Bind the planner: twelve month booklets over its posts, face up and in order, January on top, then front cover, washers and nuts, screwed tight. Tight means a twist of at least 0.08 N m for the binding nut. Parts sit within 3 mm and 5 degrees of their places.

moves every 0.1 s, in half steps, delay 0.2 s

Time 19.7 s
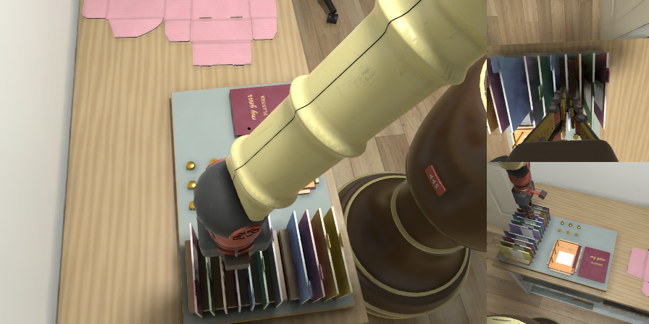C564 R498665284500600500401500489003e563517308

hold
R503496501
hold
R503494501
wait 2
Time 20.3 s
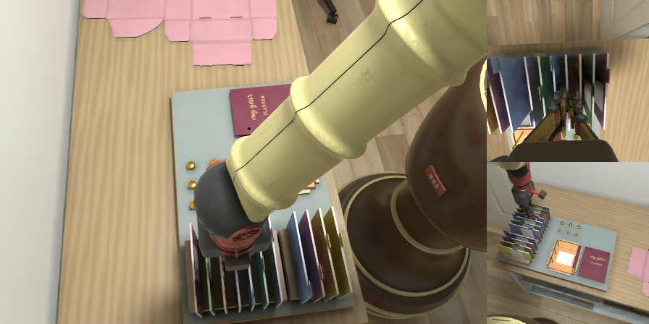C564 R498665284501600500401501489003e564516308

hold
R501474502
R501448502
R503420503
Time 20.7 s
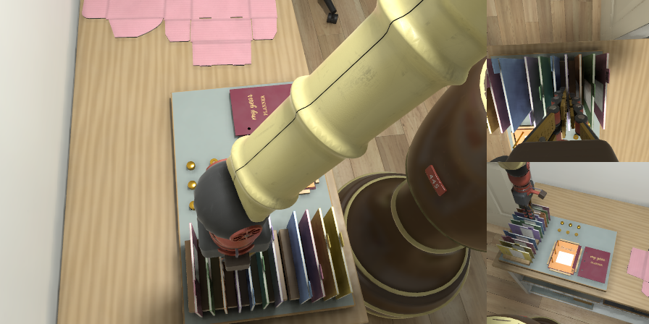C564 R498663284500600500401500489003e564515308

R503404503
R502394504499500498500
R503394507498502496500
R507416521493510488500
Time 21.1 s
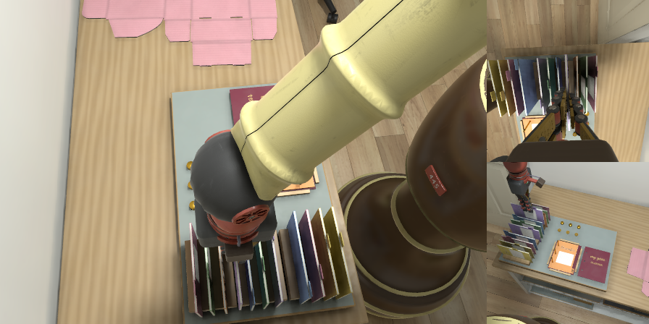C564 R498644284500600500401500489003e573505312

R512444534488518481500
R514474544482522477500
R515492546482524477500
R517502547482526477500
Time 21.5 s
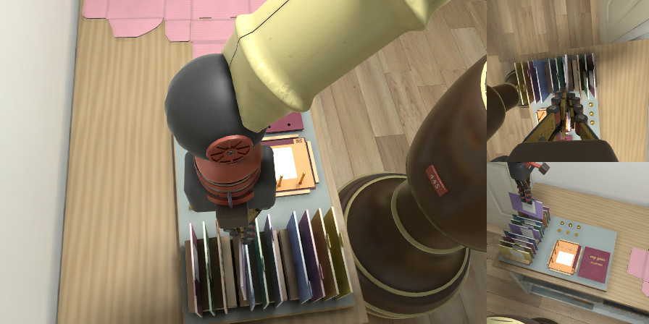C564 R500631289510599491401511500003e575500318

R518504544482526477500
R520506544482524477500
R518508544484524476500
R518510544484524476500
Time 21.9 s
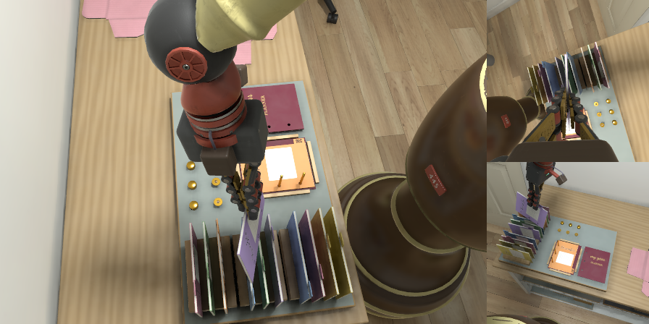C564 R504633299524594474405528516003e570503327

R518510542482524477500
R518512542482524477500
R518512544482524477500
R518514542482526477500
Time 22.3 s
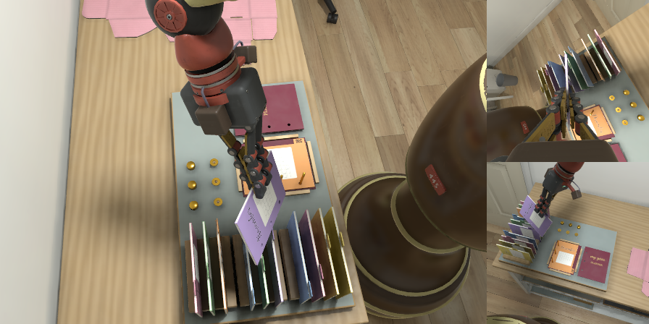C564 R507635308533584457416547528003e564508337

R518516542482526477500
R518516542482524477500
R519518540482524477500
R519520540482524477500
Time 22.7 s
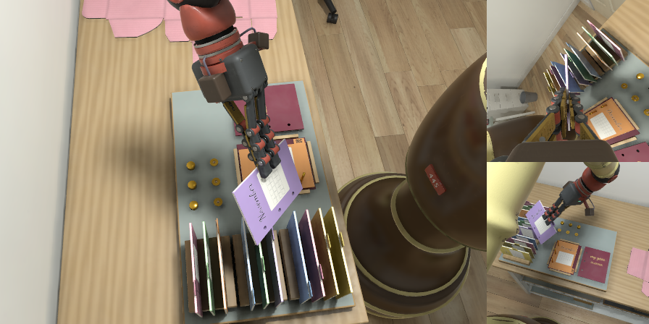C564 R510639316536573442430562534003e560513345

R517520541482524477500
R517520541484524478500
R517522541484524478500
R519524540482524477500
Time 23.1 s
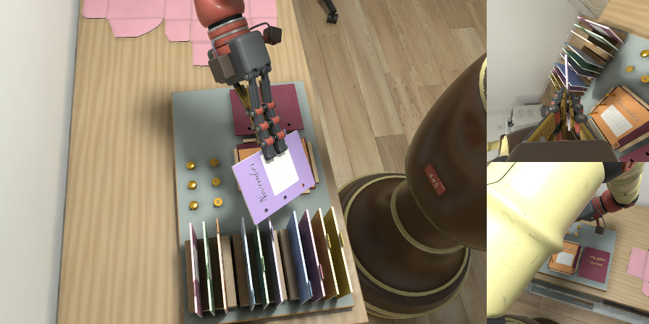C564 R514644327535556425451579536003e555524360

R517526541482524477500
R517528541483526479500
R517528541483526479500
R519530540482524477500
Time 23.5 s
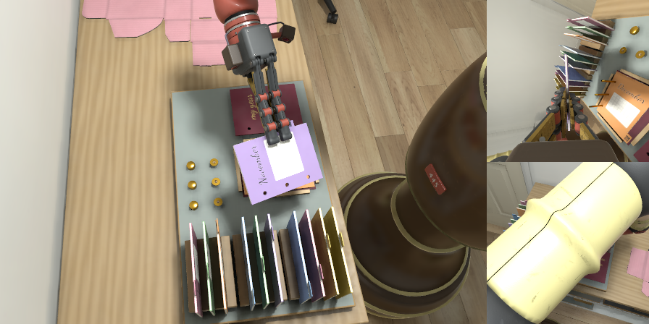C564 R517650336527539412471590532003e553536373

R517532541484524476500
R513540538484524478500
R514546533486520482500
R510548518492512490500
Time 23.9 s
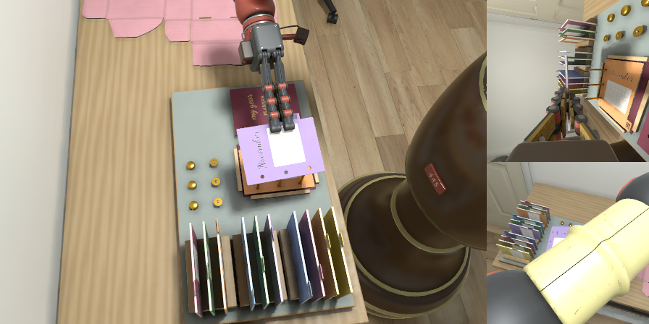C564 R519657344517525405490597524003e553546383

R504540505
R501522497
R503506497
hold
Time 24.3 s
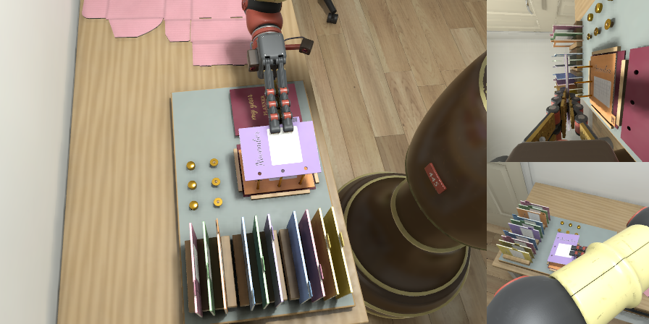C564 R521667347512519403498598519003e552559390

R504496500500500500500
hold
R502504499
R501512497
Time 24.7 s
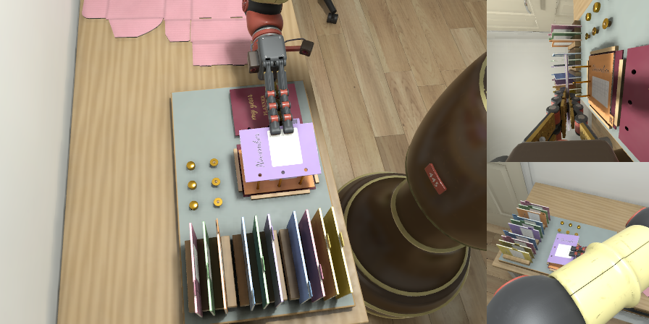C564 R521667348512519403498598519003e552559390

R503516497500502500500
R504516498
R504514498
R504514498
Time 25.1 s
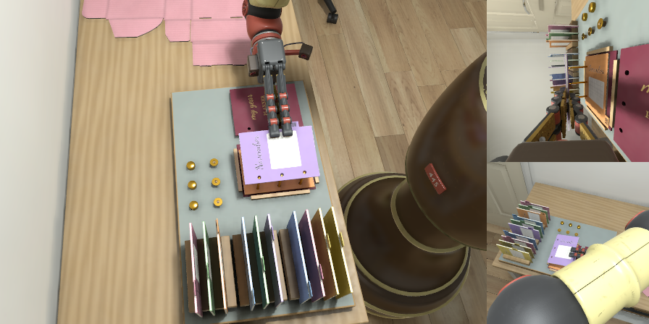C564 R521671347511519402499598519003e552562391

hold
hold
R502496499
hold
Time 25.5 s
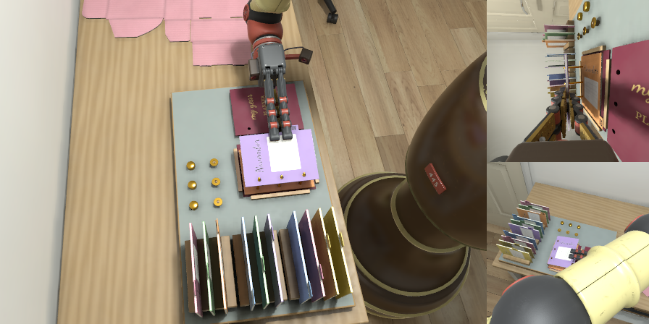C564 R521673347511519402499598519003e552564391

hold
hold
R501498497
hold
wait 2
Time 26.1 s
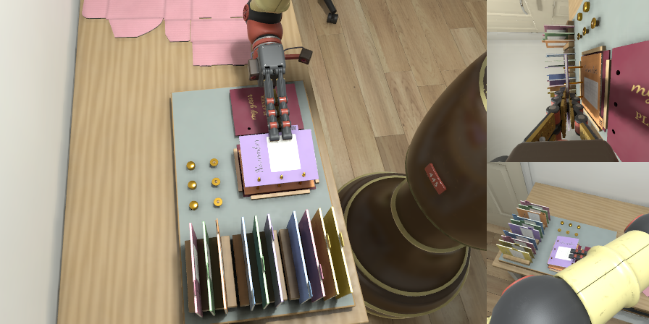C564 R521673347511519402499598519003e552564391

R504512498
R504528498503500501500
R502536499
R502532499504500500510
R504520498503500501503
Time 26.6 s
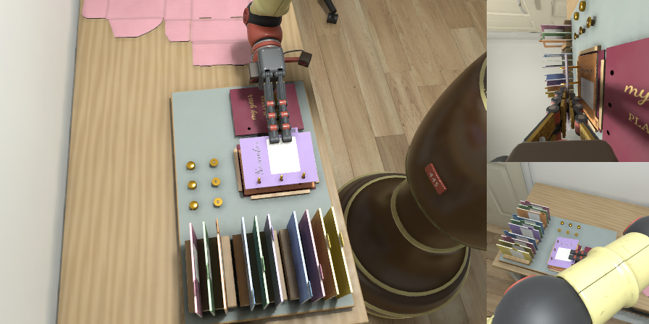C564 R521678347511520403498598520003e551569391

R502506499
hold
R502496499502500499500
hold
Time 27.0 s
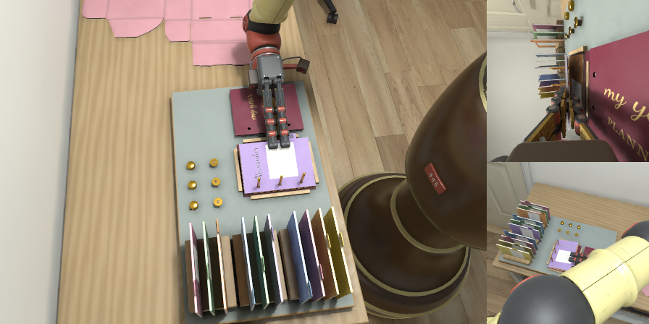C564 R521682347511521403498598521005e550571392

hold
hold
hold
R501494513
R499488529
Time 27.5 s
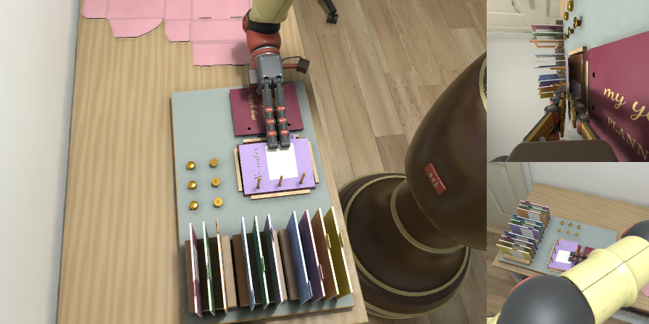C564 R521682347511522403498598522008e550571391

R499478535502496504500
R501470528505492507500
R506468498510486513500
R511468469515478520500
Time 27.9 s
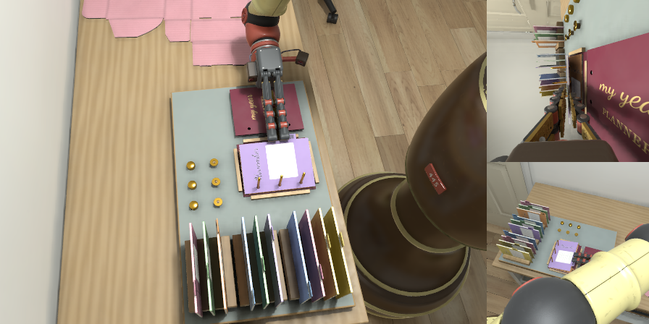C564 R520679353512523403496597523008e552568394

R517468456518474523500
R515468459518474523500
R516468461518472523500
R514468462518472523500
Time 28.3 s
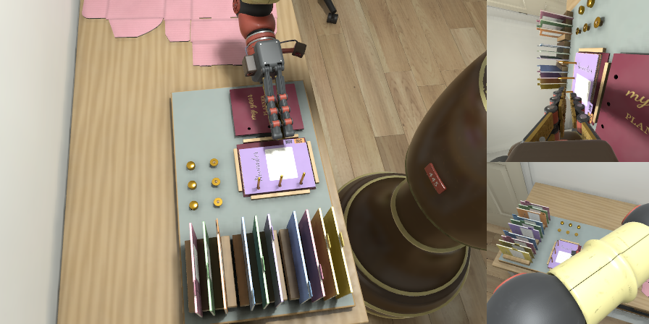C564 R523673347523536410478592531008e551554384

R514470460518474523500
R515472459518474523500
R515472459518472523500
R514472460518474523500
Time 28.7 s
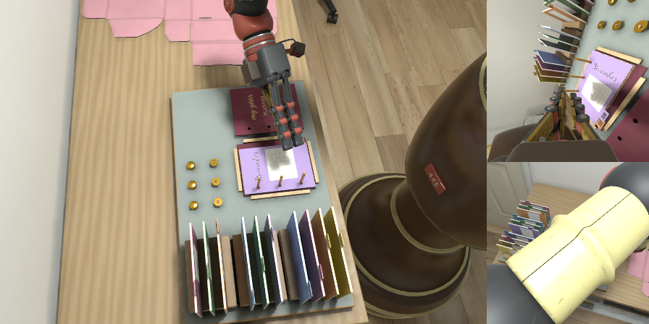C564 R525668340531550419459584537008e552542375

R514474460518474523500
R514474460518474523500
R514474460518474523500
R514474460519474525500
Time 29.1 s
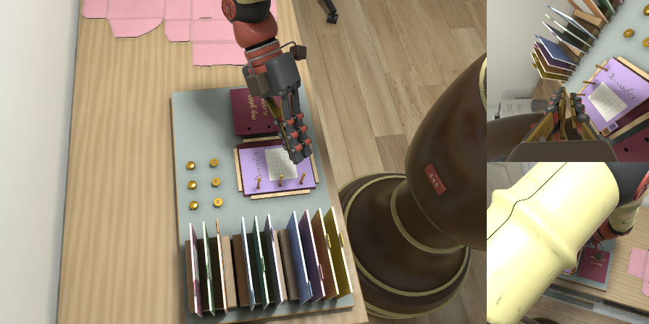C564 R528663330536568436436568537008e558524358

R514476460518474523500
R514478460518474523500
R512480460518474523500
R514478460518474523500
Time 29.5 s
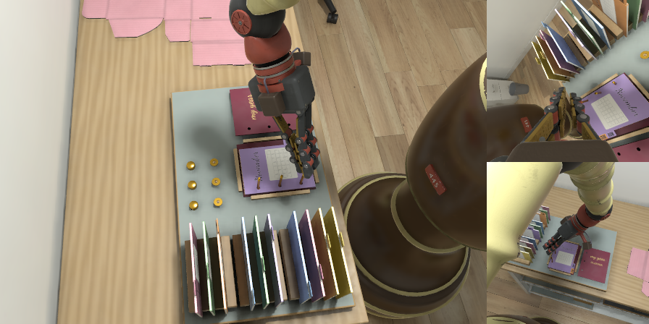C564 R530658322533582454419550531008e566512344

R514478460518474523500
R514480460518474523500
R512482460518474523500
R512484460518474523500
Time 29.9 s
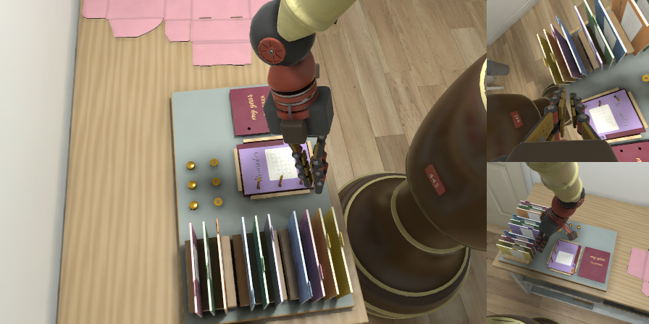C564 R533654313525593472407531519008e577503333

R513484462518474523500
R513484462516474524500
R513488462516476522500
R512496467515478520500
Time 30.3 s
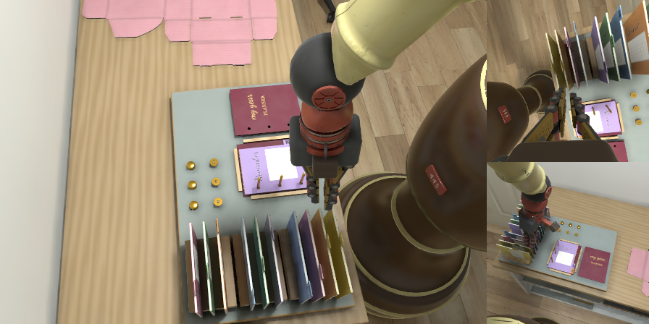C564 R535652305514598488401515505008e585498325

R506516478510484513500
R502532490505492507500
R501526502
hold
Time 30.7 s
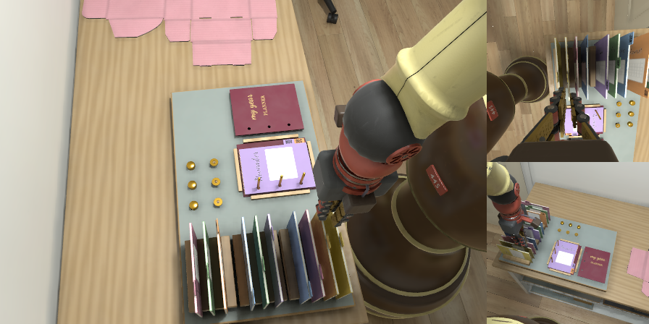C564 R537653298501600500401501489008e589497317

hold
hold
hold
hold
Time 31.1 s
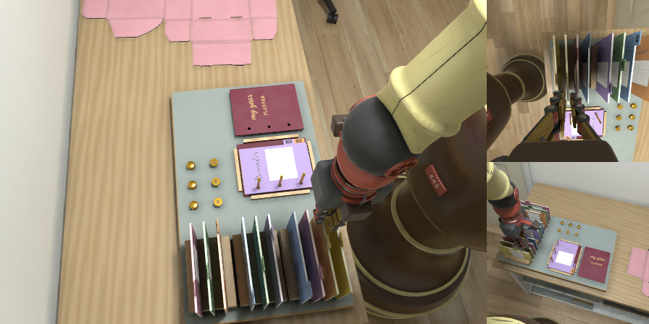C564 R537656298501600500401501489008e589497317

R499498503
hold
R500496504
hold
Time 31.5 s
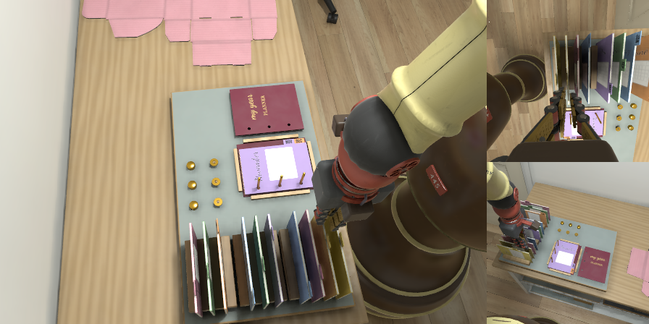C564 R536656298501600500401501489008e589498317

hold
hold
R501516502
R501532502
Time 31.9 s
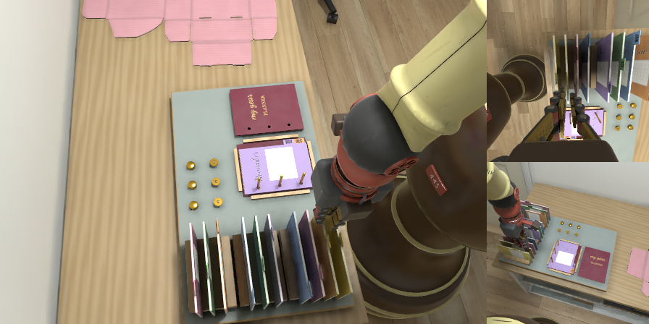C564 R536656298501600500401501489008e589497317

R503540501
R501534502500502500492
R503522503
hold
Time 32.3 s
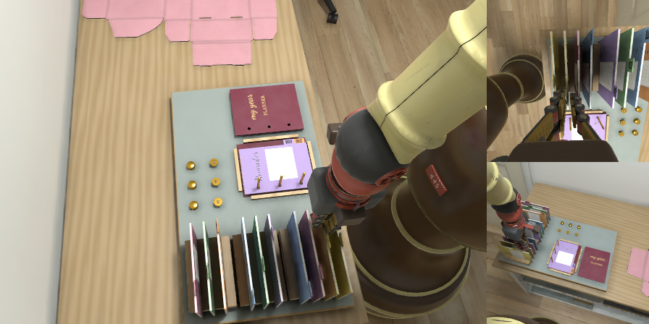C564 R536664298501600501401501489008e583502315

hold
R501496502
hold
hold
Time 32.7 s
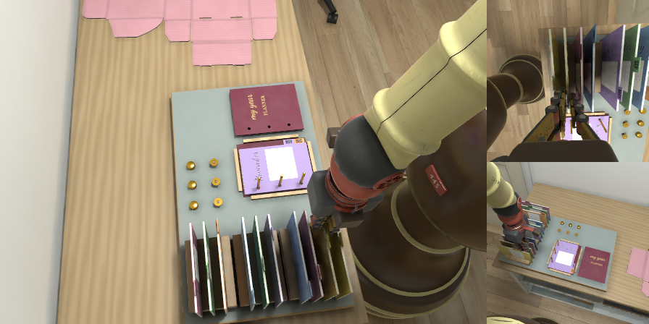C564 R537665298501600500401501490004e583503315

hold
hold
hold
hold
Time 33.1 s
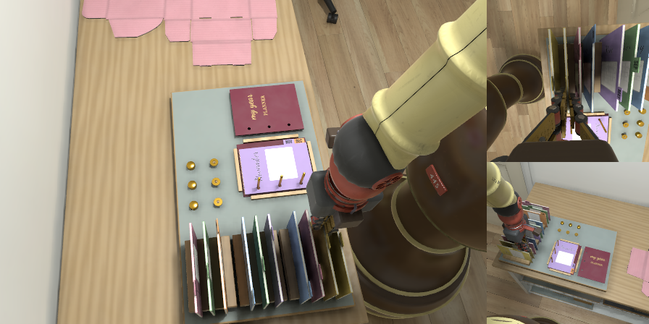C564 R536665298501600500401501490003e583503315

R502476504
R502450504
R501422502
R503406503
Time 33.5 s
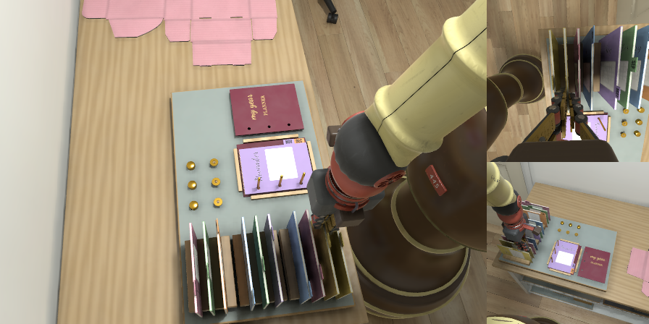C564 R536660298501600500401501489003e586500316

R502394504499500498500
R501398508496504495500
R500426520490512487500
R498458531485520480500
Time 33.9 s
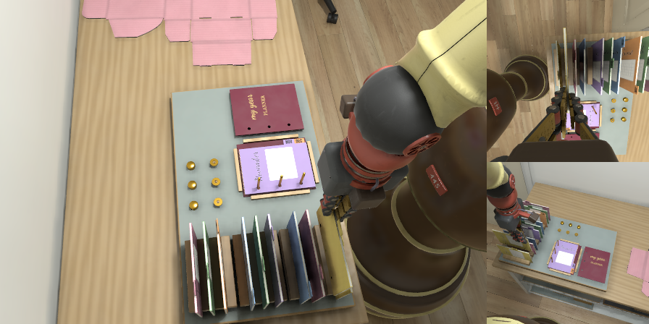C564 R536639299501600499400501491003e600489322

R495484535484524476500
R496498536483524475500
R498504536482524477500
R499504535483524479500
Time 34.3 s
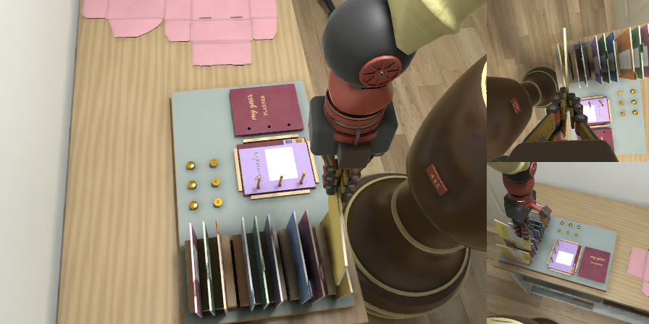C564 R536635305516598486402517506003e595490328

R501504534483524479500
R501508534482524477500
R498510536482524477500
R498510536484524478500
